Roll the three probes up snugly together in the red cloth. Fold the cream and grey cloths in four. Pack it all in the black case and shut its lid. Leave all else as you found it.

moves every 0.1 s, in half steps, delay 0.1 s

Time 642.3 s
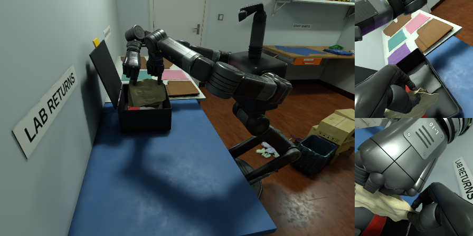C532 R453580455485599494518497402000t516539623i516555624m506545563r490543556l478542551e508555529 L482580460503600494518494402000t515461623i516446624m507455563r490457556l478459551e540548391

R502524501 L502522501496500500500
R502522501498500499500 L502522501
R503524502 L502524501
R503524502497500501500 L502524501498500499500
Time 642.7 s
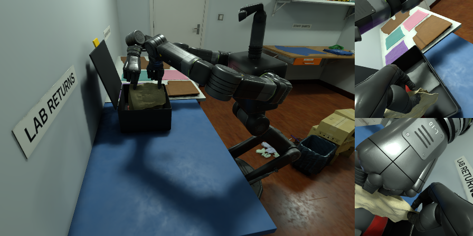C532 R453586455486599493518496402000t516539623i516555624m506545563r490543556l478542551e507559531 L482585460503600492518492402000t515461623i516446624m507455563r490457556l478459551e540550391

R504524500497500501500 L503522502496500500500e499504502
R503522499497500498500 L504522500494500499500e497500505
R504520498495500497500 L505520496492500498500
R508520495493500496500 L506520494492500498500
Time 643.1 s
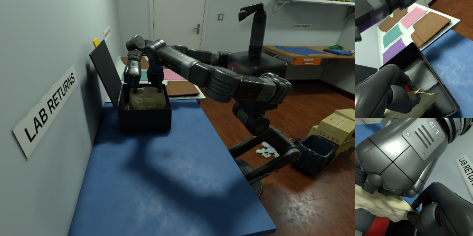C532 R453590455486599491518494402000t516539623i516555624m506545563r490543556l478542551e507563533 L482590460504599490518489402000t515461623i516446624m507455563r490457556l478459551e539551391

R508520495493500496500 L506520494492500498500
R506520494493500496500 L507520497492500498500
R505520496495500497500 L507520497490500497500
R505520496495500497500 L506520494490500497500
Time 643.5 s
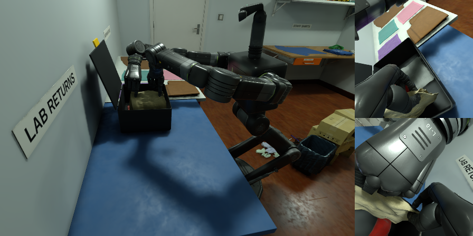C532 R454595453489599487518489402000t516539623i516555624m506545563r490543556l478542551e506567534 L483595458506599484517484403000t515461623i516446624m507455563r490457556l478459551e539552391

R506518494494500499500e500514504 L506520494490500497500
R507520492493500496500e499514502 L506520494489500498500
R509516493493500496500 L508518495488500497500
R507516492493500496500 L507516492488500497500
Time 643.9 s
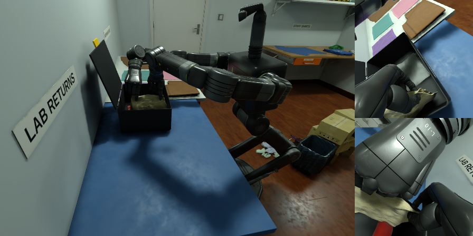C532 R455599452491598483518485403000t516539623i516555624m506545563r490543556l478542551e506570535 L484599457508597478517477404000t515461623i516446624m507455563r490457556l478459551e538553393

R508514491495500497500 L508514491488500497500
R508516491495500497500 L508516491488500497500
R508516491495500497500 L507516492488500497500e495494513
R508516491493498496500 L507516492488498497500e495494513
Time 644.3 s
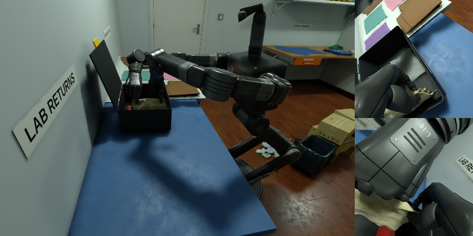C532 R456603450493598479517481403000t516539623i516555624m506545563r490543556l478542551e506573536 L485603455510595470517469406000t515461623i516446624m507455563r490457556l478459551e537552394

R510516492495498497500 L507514492488498497500e495494513
L506508494492500498500
R504502500497500501500 L504502498
R502498501
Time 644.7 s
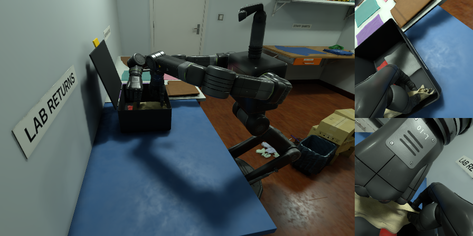C532 R457606448496597476517477404000t516539623i516555624m506545563r490543556l478542551e506576535 L486606453512592463516461409000t515461623i516446624m507455563r490457556l478459551e537551396

hold
hold
hold
hold
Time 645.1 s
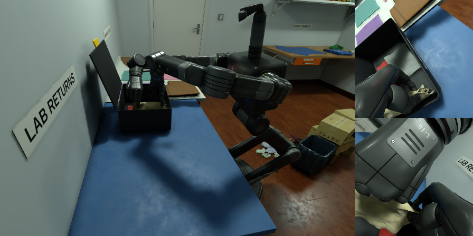C532 R457606448495597475518476404000t516539623i516555624m506545563r490543556l478542551e506576536 L486606453512592463516461409000t515461623i516446624m507455563r490457556l478459551e537551396

hold
hold
R502500504 L502502504497500501500
R503504507 L502506508494500499500
R504508509 L503510511492500498500
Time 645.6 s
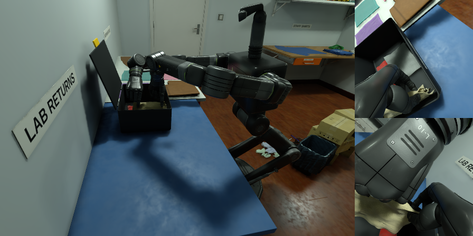C532 R457606448495597475518477404000t516539623i516555624m506545563r490543556l478542551e506576536 L486606453512592462516460410000t515461623i516446624m507455563r490457556l478459551e537551396

R503508511 L505510512492500498500
R502506515 L502506515494500499500
R501502522 L501502522496500500500
R499500525498500499500 L499500525
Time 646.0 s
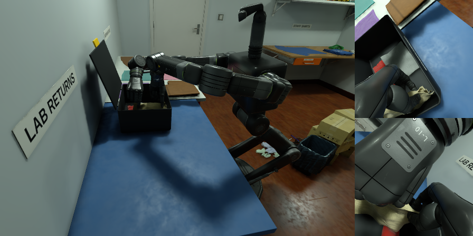C532 R457608451495597475518476404000t516539623i516555624m506545563r490543556l478542551e506578538 L486608456513590458516456412000t515461623i516446624m507455563r490457556l478459551e535551399

R499498525 L499500525497500501500
R499500525 L497498524496500500500
R500500523 L498500522
R498502522498500499500 L498502522497500501500
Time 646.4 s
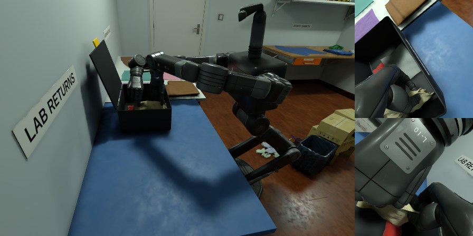C532 R456608455496597475517476405000t516539623i516555624m506545563r490543556l478542551e506579542 L485608461514589455515454413000t515461623i516446624m507455563r490457556l478459551e533551404

R498504522 L500506523
R498506522 L500508523497500501500
R501508522 L498508522
R501508522 L498508522
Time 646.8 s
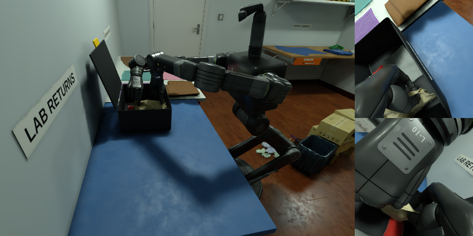C532 R455610460496596474517475405000t516539623i516555624m506545563r490543556l478542551e507580545 L484610465513588454516452413000t515461623i516446624m507455563r490457556l478459551e532552409

R501510522 L499508521e494502522
R499510521 L500510519498500499500
R499512518 L500512519
R500512516 L500514519
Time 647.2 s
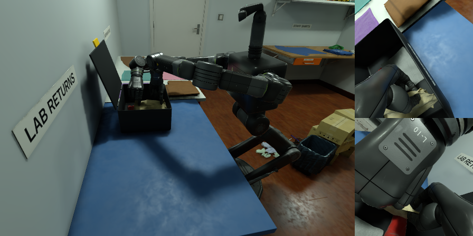C532 R455612464496596474517475405000t516539623i516555624m506545563r490543556l478542551e507582549 L484612469514587453515452414000t515461623i516446624m507455563r490457556l478459551e530552413

R500514516 L500514516
R500514516 L500514516
R500514516 L500514516497500501500
R500512516e503502511 L500514516
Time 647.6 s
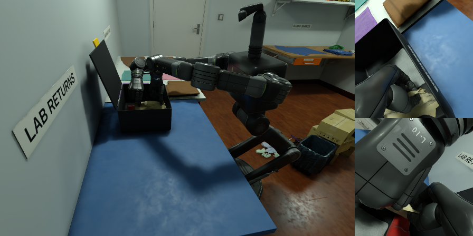C532 R454615467496596474517475405000t516539623i516555624m506545563r490543556l478542551e508584551 L483615473514587453515451414000t515461623i516446624m507455563r490457556l478459551e529554417

R500512519 L500514516
R500514516 L500514516
R500514516 L500514516
R501516514 L500514516
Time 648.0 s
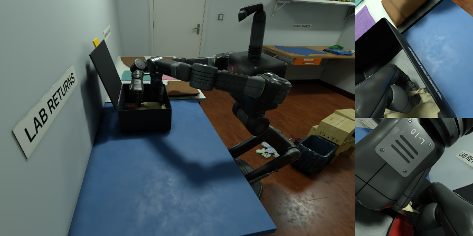C532 R454618471496596474517475405000t516539623i516555624m506545563r490543556l478542551e508585553 L483618476514587452515450415000t515461623i516446624m507455563r490457556l478459551e528556420

R501514514 L501514514498500499500
R501516514 L501514514e495522520
R500514516 L501516514e495524520
R500516516 L500516516499500502500e496526519
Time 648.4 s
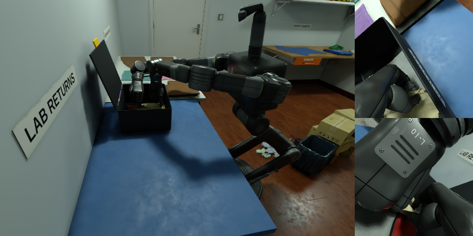C532 R454621474496596474517475405000t516539623i516555624m506545563r490543556l478542551e509587555 L482621479515586451515449415000t515461623i516446624m507455563r490457556l478459551e527559424

R501512514 L499514513e496524519
R502508508 L502510508
L503502502
hold
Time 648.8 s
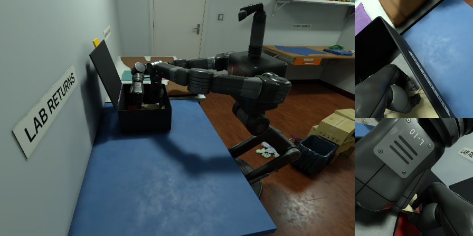C532 R453624477496596474517475405000t516539623i516555624m506545563r490543556l478542551e510588557 L482625482514586451515449415000t515461623i516446624m507455563r490457556l478459551e527563427

R504498498
R503498499
hold
hold
hold
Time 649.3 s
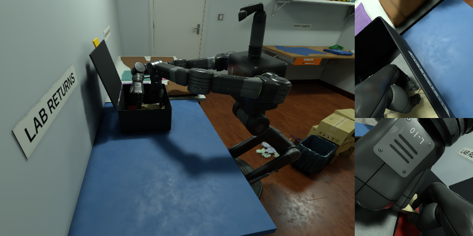C532 R453625477496596474517475405000t516539623i516555624m506545563r490543556l478542551e510588557 L482624482514586451516449415000t515461623i516446624m507455563r490457556l478459551e527563427

L502496497
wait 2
L503498499
hold
R502498501 L503500502
R502500504 L501502505
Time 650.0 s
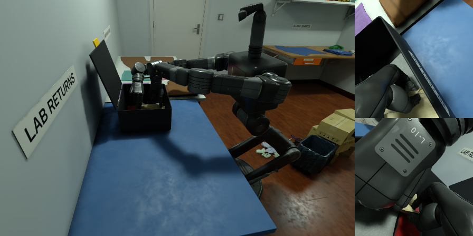C532 R453625477496596474517475405000t516539623i516555624m506545563r490543556l478542551e510588557 L482624482514586451515449415000t515461623i516446624m507455563r490457556l478459551e527563427

R502502508502500501500 L502502508498500499500
R501504510 L501504510e499516518
R500504512 L501504510e497518517
R501504510 L501504510e498518515
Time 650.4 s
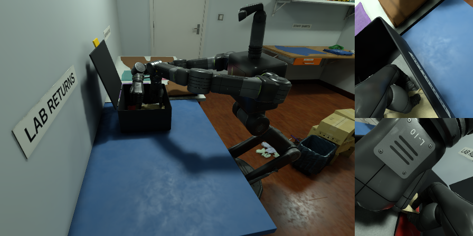C532 R453625478496597474517475405000t516539623i516555624m506545563r490543556l478542551e510588558 L482625483515585450515448416000t515461623i516446624m507455563r490457556l478459551e527564429

R501504510502500501500 L501504510e498516515
R501502510 L501502510e499514518
R501504510 L501504510497500501500e500512519
R501502510 L501502510e500510519
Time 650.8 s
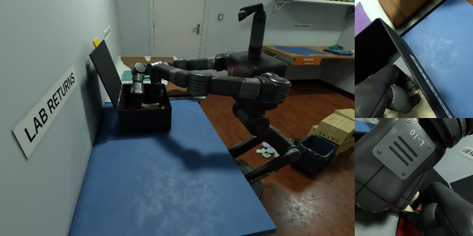C532 R453627480496597475518476404000t516539623i516555624m506545563r490543556l478542551e510589559 L482627486515585450515448416000t515461623i516446624m507455563r490457556l478459551e526567431

R501506510503500499500 L503506511e499514518
R501504510 L501504510e501512514
R499502509504500500500 L501502510e502512515
R501502510 L501502510502500501500
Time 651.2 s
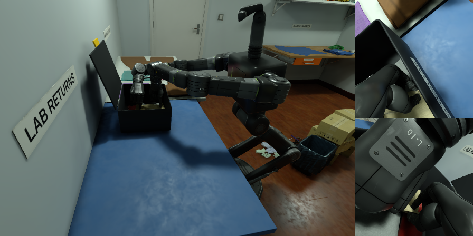C532 R452628483496597476517477404000t516539623i516555624m506545563r490543556l478542551e510589560 L481628488515585449515447417000t515461623i516446624m507455563r490457556l478459551e526569434

R501502510503500502500 L501502510
R501504510503500502500 L501504510
R501502510 L501502510502502501500
R501502510504500500500 L501504510
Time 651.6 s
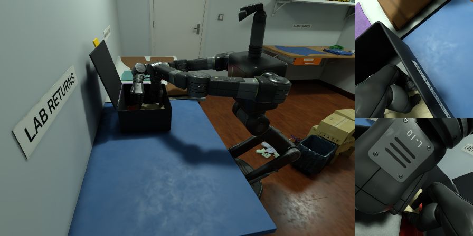C532 R452629485495597478518479404000t516539623i516555624m506545563r490543556l478542551e511589561 L481629490515585450515448416000t515461623i516446624m507455563r490457556l478459551e527571436

R501502510 L501502510502500501500
R499502509504500500500 L501502510
hold
hold
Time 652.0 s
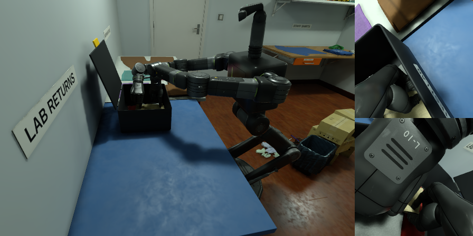C532 R452630487495598480518481403000t516539623i516555624m506545563r490543556l478542551e511589561 L481630492514586450515448416000t515461623i516446624m507455563r490457556l478459551e527571438

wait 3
R504496498
hold
R504498498
hold
hold
R502496501502500501500 L502498501503500499500
R501496505504500500500 L501498505506500501500
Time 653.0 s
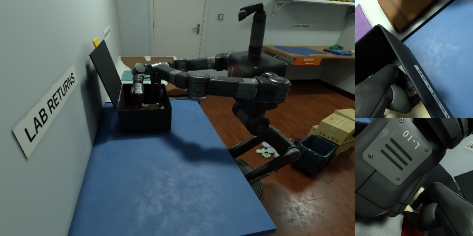C532 R452630487495598481518482403000t516539623i516555624m506545563r490543556l478542551e511589561 L481630493514586450515448416000t515461623i516446624m507455563r490457556l478459551e527571439

R500494507506500501500 L502498508509500501500
R501494510509500501500 L500498507511500502500
R501494510509500501500 L499500509511500502500
R500494512509500501500 L501500510510500503500
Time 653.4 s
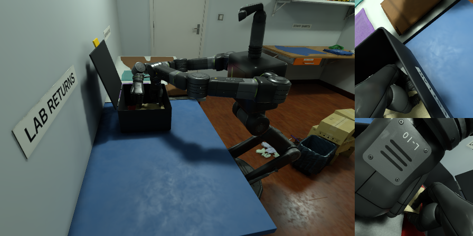C532 R451630489495599484518486403000t516539623i516555624m506545563r490543556l478542551e511588561 L480630494514588455515453413000t515461623i516446624m507455563r490457556l478459551e527572438

R501496510507500500500 L501500510510500503500
R501496510507500500500 L501498510511500502500
R499496509509500501500 L499498509511500502500
R499494509509500501500 L501498510511500502500
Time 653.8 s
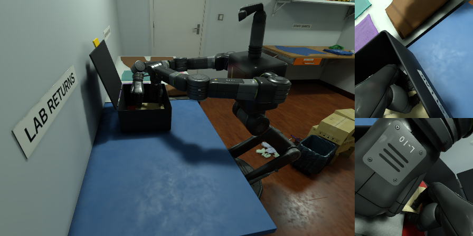C532 R451629491495599489518491402000t516539623i516555624m506545563r490543556l478542551e510586561 L480630497512591461516459410000t515461623i516446624m507455563r490457556l478459551e527574436

R499494509508500502500 L502498508508500502500
hold
L502498501502500501500
hold
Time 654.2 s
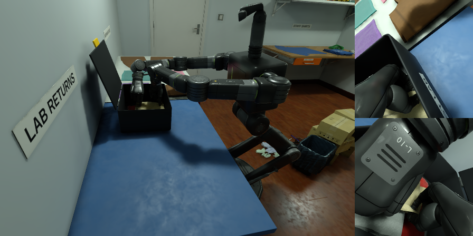C532 R450629493494600494518496402000t516539623i516555624m506545563r490543556l478542551e510585561 L480631499511593465517464408000t515461623i516446624m507455563r490457556l478459551e527575435

R503498499
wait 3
Lt501488496i502513495
Lt501489496i502512496
R503496499t500509497i501492497m500500502r500499502l500499501 L503498499502500501500t501493498i501507498m500500502r500501502l500501501
R503496499503500499500t499500500i500501500m500499503r500498506l501498505 Lt500500499i500499500m500500504r500502507l500501503
Rt499492501i499508501m500499509 Lt500508501i499491501m499501509r500502506l501502507
Rm500499506 L503496499t500505501i499493501
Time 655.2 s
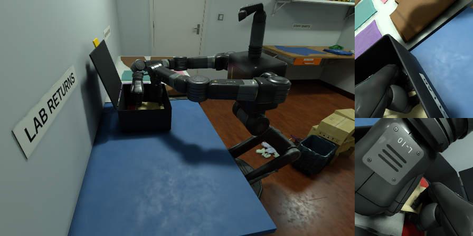C532 R451629494494600495518496402000t516539623i516555624m506545565r490541558l478541553e510584561 L479631499511593466517465408000t515462623i516446625m507456565r490459558l478459552e527575434

Rt500488501i499511501r500500502l500500502 L503496499503500499500t500509501i499490500r500500502
R502496501t500496501i499504501m500500502r500500502 Lt500503500i500497500m500500502r500500502l500500502
R502496501502500501500t500493500i499507500m500500502r500500502l500500502 Lt500507500i500493500m500500502r500500502l500500502
Rt500498500i500502500m500500502r500500502 L503496499t500502500i499497500r500500502
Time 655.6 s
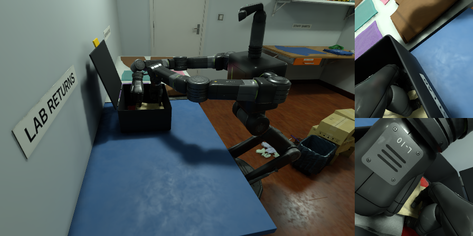C532 R450629494494600495518497402012t515528624i515566625m507544571r490541563l478540557e510584561 L479631499511594467517466408009t515471624i516436625m506456573r490459563l479461558e527575434

R503492502t500496500i500504500m500500502r500500502l500500502 L502492501503500502500t500506500i499494500r500500502
R502488504502500501500t500498500i500502500 L501488503506500501500t500502500i500498500
R502486504503500502500t500497500i500502500r500499501 L501486503506500501500t500504500i500497500
R501488503504500500500i500502500l501499501 L502486504506500501500i500498500
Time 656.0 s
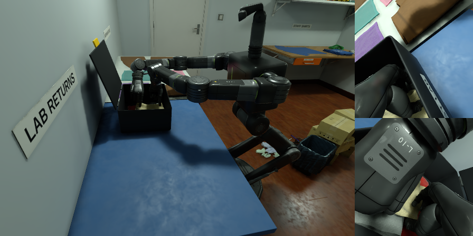C532 R450628494494600496517498402017t515524624i515570626m507544574r490541565l478540559e510584562 L479630500511594469517468407017t515475624i515431625m506456574r490460566l479461560e527575433

R502488504504500500500r500500501 L502486504506500501500
R501484503504500500500 L501484503508500502500i500498500
R503476499 L501474498509500501500
R502464497t500499500e496478495 L503460495511500502500t500501500
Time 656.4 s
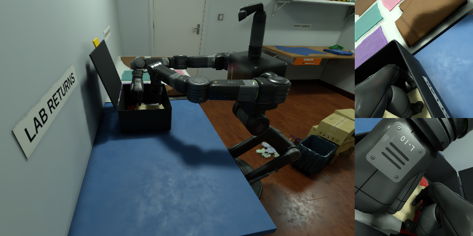C532 R450626495493600499518500402020t515523624i515571626m507544574r490540566l479539560e510582561 L479627501510596473517472406020t515477624i515429625m506456574r490460566l479461560e527575432

R503458495e496476495 L502452492512500503500
R503456495i500501500e496476495 L502450492512500503500e499480474
R503458495 L501450491512500503500e501472475
R502456492t500499500 L502450492512500503500t500501500e501468475
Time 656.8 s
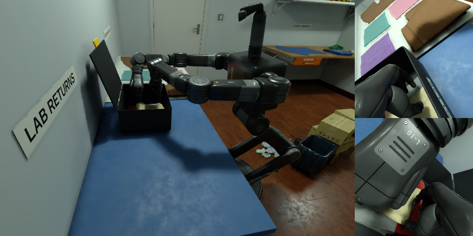C532 R450619495493600500518501402021t515522624i515572626m507544574r490540566l479539560e509578561 L479620500509598481517479404021t515478624i515428625m506456574r490460566l479461560e526572427

R502454492 L503452490512500503500e504474474
R506454490 L505452487513500501500i499499500
R504450489 L505450487513500501500
R504450489i500501500 L504452486513500501500t500501500
